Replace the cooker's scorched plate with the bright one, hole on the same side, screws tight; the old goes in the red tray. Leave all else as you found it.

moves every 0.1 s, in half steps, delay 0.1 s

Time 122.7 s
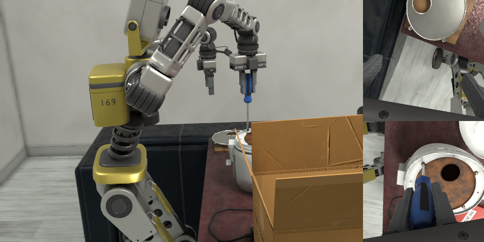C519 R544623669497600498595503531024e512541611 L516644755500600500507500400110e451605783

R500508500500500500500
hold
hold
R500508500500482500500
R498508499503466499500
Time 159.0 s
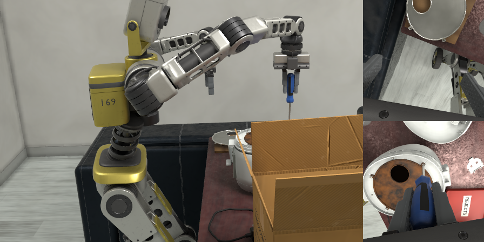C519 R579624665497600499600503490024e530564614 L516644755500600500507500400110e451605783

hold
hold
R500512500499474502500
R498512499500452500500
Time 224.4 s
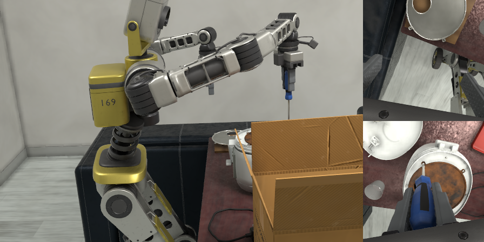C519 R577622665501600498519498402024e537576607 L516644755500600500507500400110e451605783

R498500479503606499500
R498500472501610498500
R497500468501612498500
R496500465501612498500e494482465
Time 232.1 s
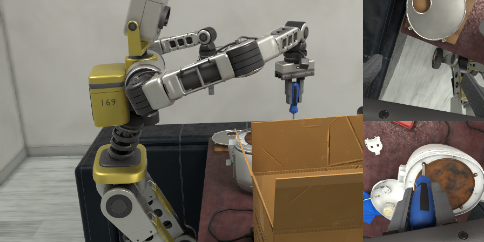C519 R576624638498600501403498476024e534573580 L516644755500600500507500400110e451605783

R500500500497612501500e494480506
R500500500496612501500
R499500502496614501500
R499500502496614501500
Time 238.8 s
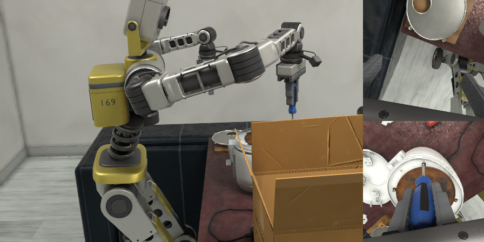C519 R575624637502600502454503411024e534576577 L515644755500600500507500400110e451605783

R504512501500390500500e506514502
R504512501500392500500
R504512501500402500500
R504512501500418500500
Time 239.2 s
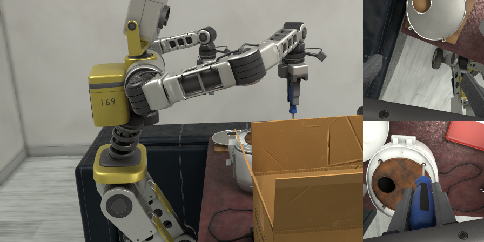C519 R576624637500600503530503405024e535578578 L515644755500600500507500400110e451605783

R502512501500452500500
R502512501500482500500
hold
hold
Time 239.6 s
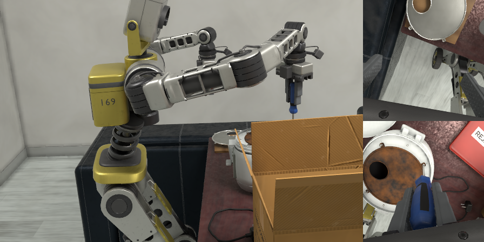C519 R576624638499600503556503417024e535579578 L515644755500600500507500400110e451605783

R500504500499508502500
R500500500499524502500
R500498500497550501500
R500498500497576501500
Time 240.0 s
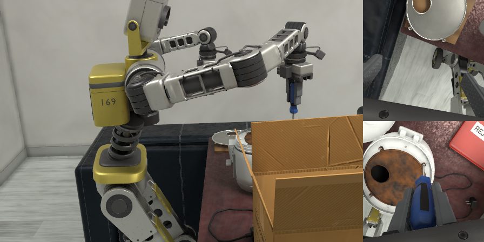C519 R576624638498600502544503410024e535579578 L516644755500600500507500400110e451605783

R502498501499596502500e496486501
R502500501499608502500
R500498500497614501500
R500498500497614503500
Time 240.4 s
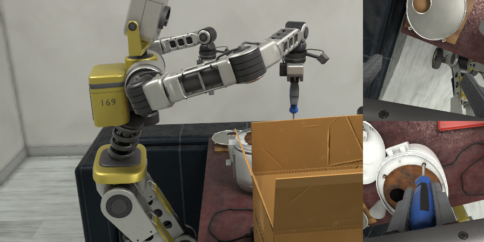C519 R576624638498600502473502404024e535577579 L516644755500600500507500400110e451605783

R500500500497612503500
R500500500497612501500e495482503
R500500500497614501500
R497500501497614501500
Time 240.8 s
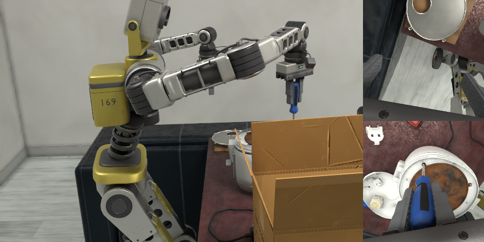C519 R576624637498600501410499456024e534574580 L516644755500600500507500400110e451605783

R499500502497614501500
R499500502497614501500
R500500500496614501500e493480508
R499500502496612501500
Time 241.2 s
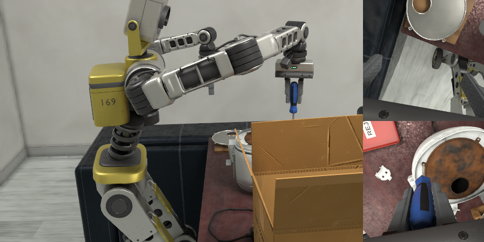C519 R576624638498600501412498548024e533570581 L516644755500600500507500400110e451605783

R501498503496612501500
R501500503497614501500
R499500502497614501500e493480510
R500498500496614501500
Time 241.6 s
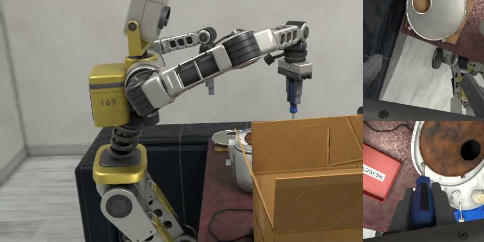C519 R576624638497600500467499594024e532568582 L516644755500600500507500400110e451605783

R502498501496614501500
R501500503496614501500
R499500502496612501500
R499500502494612498500
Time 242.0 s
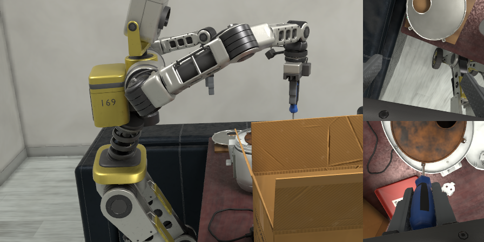C519 R576624639496600500549502587024e530564585 L516644755500600500507500400110e451605783

R500500500494614498500e489476515
R500500500496612499500
R500500500498600499500
R500502500498582499500
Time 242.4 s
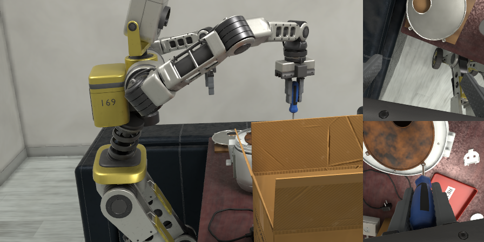C519 R576624639497600499597503523024e528559588 L516644755500600500507500400110e451605783

R500504500498548499500
R500506500
R500508500
R500512500
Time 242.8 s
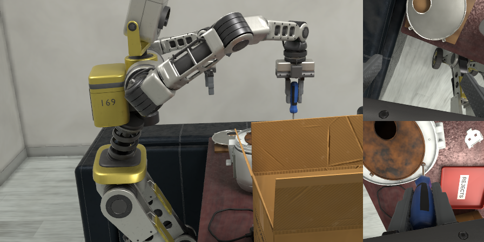C519 R576624639497600499600503494024e527558589 L516644755500600500507500400110e451605783

R500512500499500502500
hold
hold
hold
R500512500502486501500
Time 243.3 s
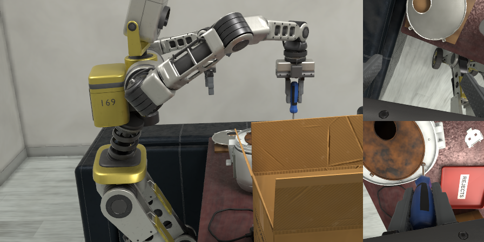C519 R576624639497600499600503493024e528558589 L515644755500600500507500400110e451605783

R498512499502478501500
R492512498502482494500
R485512495504488489500
R489512496505468491500
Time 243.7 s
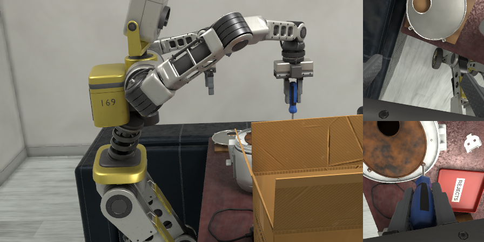C519 R575624638502600500600498505024e526556586 L515644755500600500507500400110e451605783

R496512499501442498500
R508512502496428507500
R513512506494422513500
R509512505495408509500e521526515
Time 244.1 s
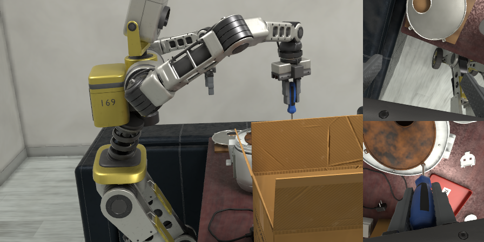C519 R576624639499600499587501550024e528560586 L515644755500600500507500400110e451605783

R500512500499394504500e511518497
R496512499502390501500e507516485
R496512499502388501500
R498512499499388502500
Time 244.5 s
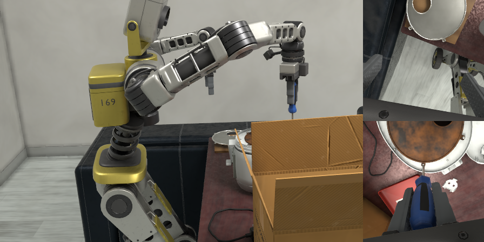C519 R575624639500600498537502593024e530562585 L515644755500600500507500400110e451605783

R499512497499388502500
R497512497500386500500
R497512497500386500500
R499512496499388502500
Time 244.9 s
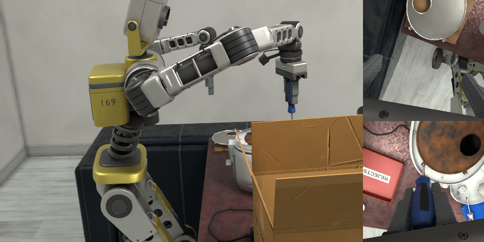C519 R575624639502600498458503591024e531566582 L515644755500600500507500400110e451605783

R499512496499388502500e504518487
R499512496499388502500e504518487
R501512496500388500500e504518487
R501512496499388502500
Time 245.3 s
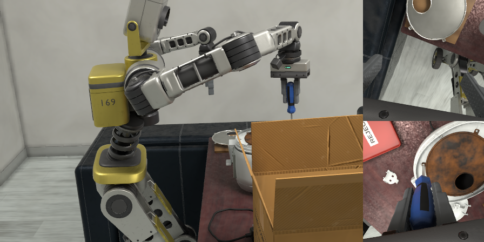C519 R574624638503600500403503523024e532569579 L515644755500600500507500400110e451605783

R501512496499386502500
R504512495500386500500
R504512495500388500500
R503512497499388502500
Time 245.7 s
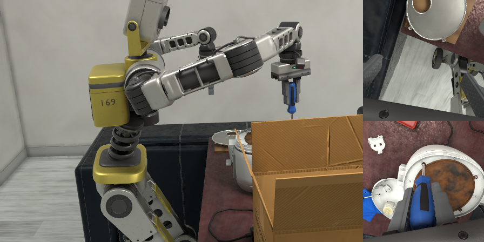C519 R575624638503600502416503445024e533573577 L515644755500600500507500400110e451605783

R505512497499388502500e505516497
R504512499500388500500e504514499
R504512499500388500500e505520497
R504512499500386500500e508518502
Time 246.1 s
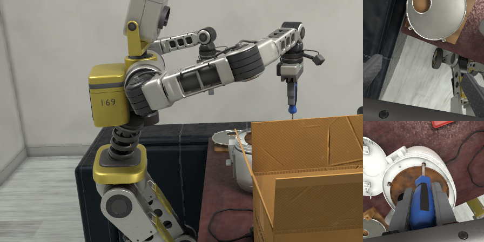C519 R575624637501600502472503404024e534575577 L515644755500600500507500400110e451605783

R504512501500390500500
R504512501500402500500
R504512501500418500500
R502512501500450500500
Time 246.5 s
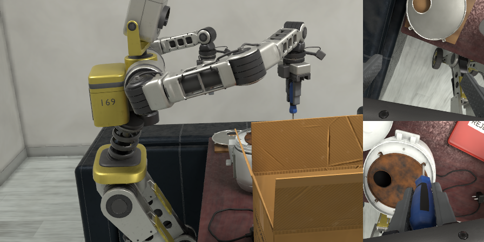C519 R576624638499600502543502410024e535578578 L515644755500600500507500400110e451605783

hold
hold
hold
R503506499499508502500
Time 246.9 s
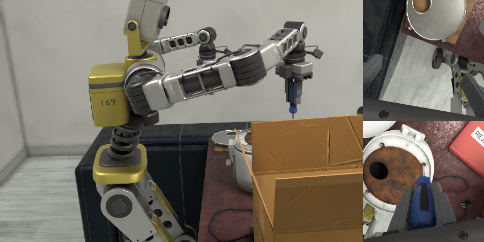C519 R576624638499600502555502417024e535579578 L515644755500600500507500400110e451605783

R503500499499524502500
R501498498499550502500
R501498498499574502500
R500498500499596502500e496486501
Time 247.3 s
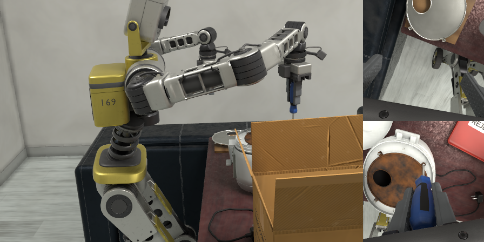C519 R576624637498600502531502405024e535578578 L516644755500600500507500400110e451605783

R500500500497608501500
R500498500497612501500
R500498500499614504500
R502500501499614504500
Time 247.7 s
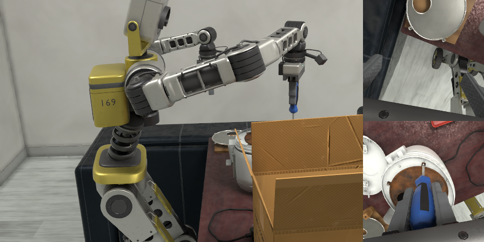C519 R576623637498600502444501417024e534575579 L516644755500600500507500400110e451605783

R502502501497614501500e496482505
R500500500496612501500
R498498499497612501500
R499500502497614501500
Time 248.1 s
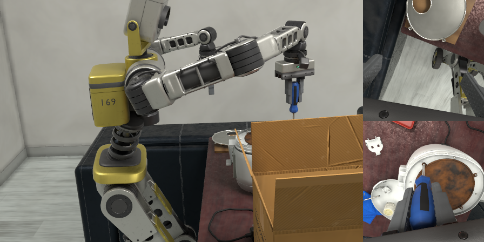C519 R576623638498600501403498476024e533572580 L516644755500600500507500400110e451605783

R499500502497614503500e495482509
R499500502497614503500
R500500500496614501500
R500500500496614501500
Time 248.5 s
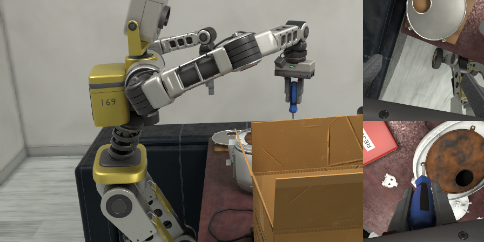C519 R576623638497600501418497557024e532569581 L516644755500600500507500400110e451605783

R499500502496612501500
R501498503496612501500e491478514
R501500503496614501500
R501498503496614499500
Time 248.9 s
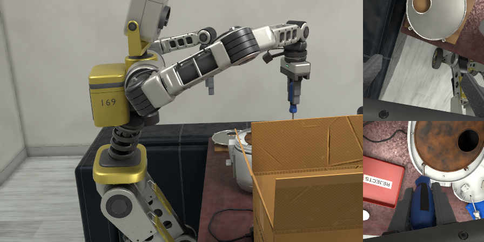C519 R576623638497600500487500599024e531566583 L516644755500600500507500400110e451605783

R499500502496614499500
R499500502496614501500
R499500502496614501500e491478516
R499500502496612499500
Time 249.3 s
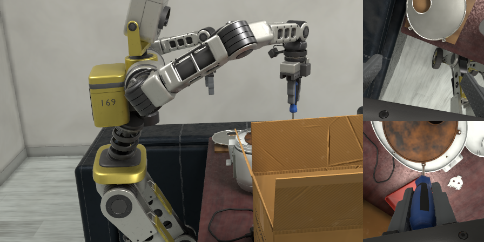C519 R576623639497600499574503568024e529560587 L516644755500600500507500400110e451605783

R500500500496610499500
R502500501496600501500e497494510
R502500501497582501500
R500504500498548499500
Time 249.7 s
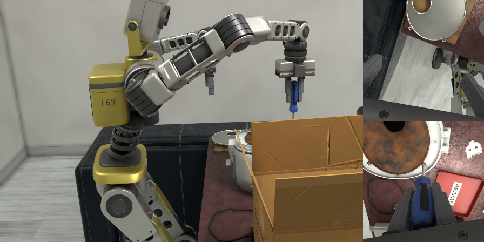C519 R576623639496600499600504508024e528558589 L516644755500600500507500400110e451605783

R501504498
R500508500500502500500
R500512500
R500512500500500500500
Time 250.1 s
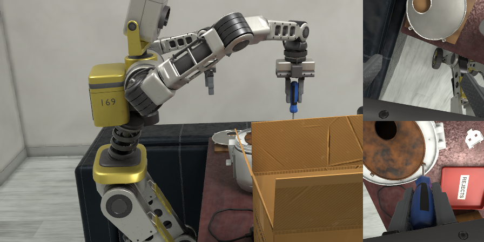C519 R576624639497600499600503494024e528558589 L515644755500600500507500400110e451605783

hold
hold
R500512500502464501500
R498512499502436501500
R493512496502450494500
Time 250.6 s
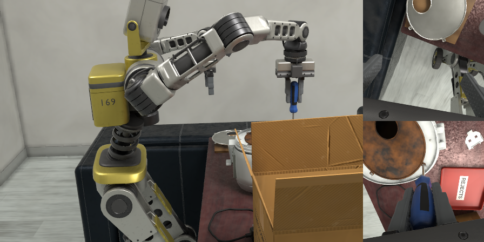C519 R576624639497600499600503503024e528558589 L515644755500600500507500400110e451605783

R485512495504478489500
R487512496505488491500
R496512499501482498500
R508512502498460508500
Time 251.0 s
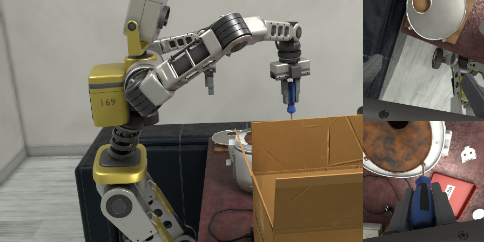C519 R574624638504600501596496526024e526557583 L515644755500600500507500400110e451605783

R515512507494434513500
R509512505495412509500
R499512502499396502500
R496512499502390501500
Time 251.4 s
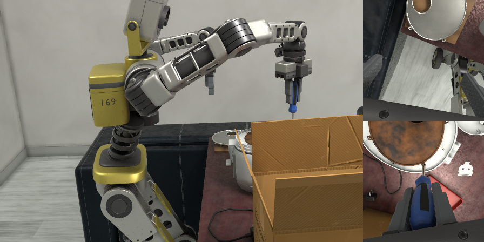C519 R576624639498600498577503564024e529561586 L516644755500600500507500400110e451605783

R496512499500388500500
R498512499499388502500
R498512499499388502500
R497512497500388500500e504516487
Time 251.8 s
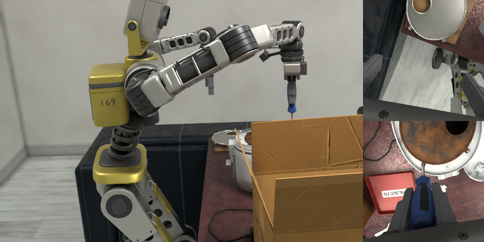C519 R575624639500600497498503600024e531566583 L515644755500600500507500400110e451605783

R497512497500388500500e503514484
R499512497499388502500e505520485
R499512496499386502500e508522488
R499512496499386502500e505520485
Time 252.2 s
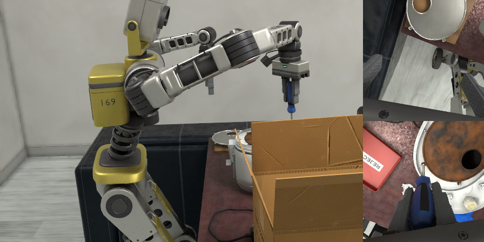C519 R574624639502600498433503575024e532568581 L515644755500600500507500400110e451605783

R499512496500388500500e505520485
R501512496499388502500e505522489
R503512497499388502500e504522489
R503512497499388502500e505522491
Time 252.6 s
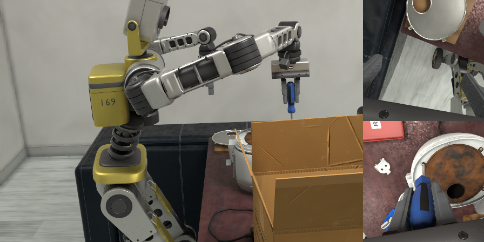C519 R574624638503600500400503503024e532571578 L515644755500600500507500400110e451605783

R503512497500388500500e505522491
R503512497500388500500e506520494
R503512499500388500500e506518495
R504512499499388502500
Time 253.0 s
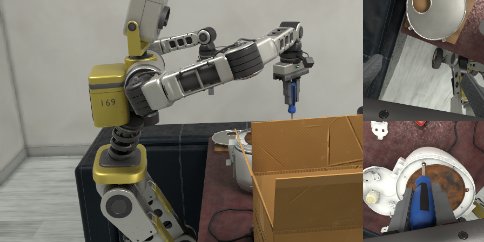C519 R575624637502600502429503430024e533574577 L515644755500600500507500400110e451605783

R504512499499388502500
R504512499500388500500
R504512501500390500500
R504512501499400502500
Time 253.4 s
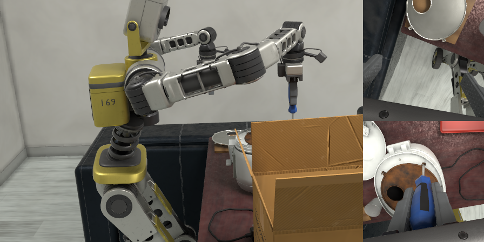C519 R575624637501600503501503400024e534577577 L515644755500600500507500400110e451605783

R502512501499418502500
R502512501500452500500
R500512500500480500500
hold
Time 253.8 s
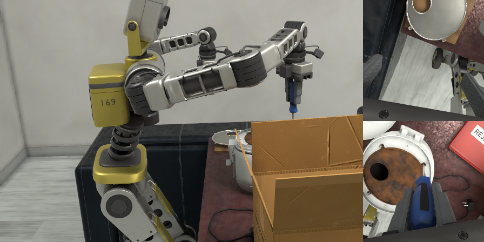C519 R576623638499600502554502416024e535580578 L515644755500600500507500400110e451605783

hold
R500506500499510502500
R500500500499524502500e497490501
R500498500499550502500
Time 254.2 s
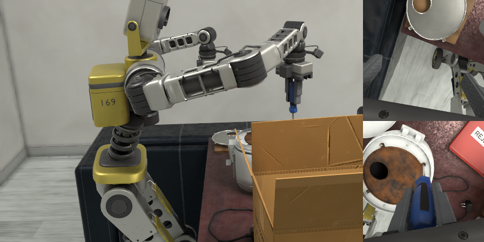C519 R576623638499600502553502415024e535580578 L515644755500600500507500400110e451605783

R501498498499576502500
R501498498499596502500
R503500499499608502500
R502500501497612503500
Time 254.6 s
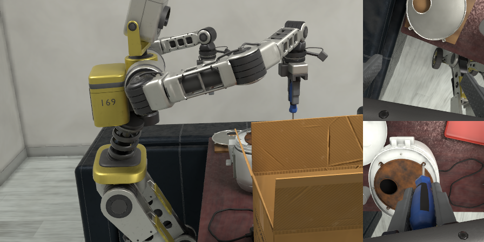C519 R576623637499600502504502400024e535577578 L516644755500600500507500400110e451605783

R500500500497612503500e496482505
R500500500497614501500
R500498500497614501500
R499500502497614503500
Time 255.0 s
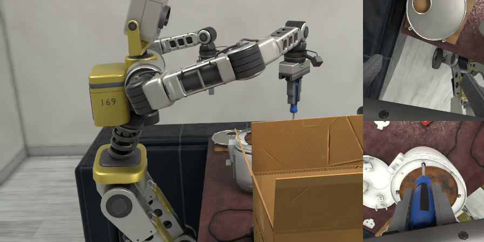C519 R576623637498600502421500438024e534574579 L516644755500600500507500400110e451605783

R499500502497614501500
R499500502497612501500e494482505
R500500500497612501500
R500498500496614501500
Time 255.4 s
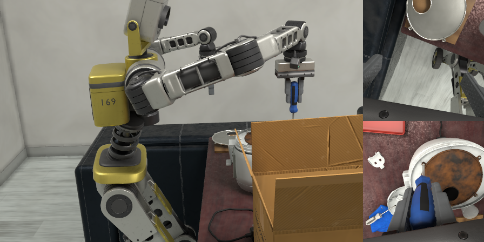C519 R576623638498600501402497518024e533571580 L516644755500600500507500400110e451605783

R499500502496614501500
R499500502497614501500
R500500500496614501500e493480510
R501500503496614501500
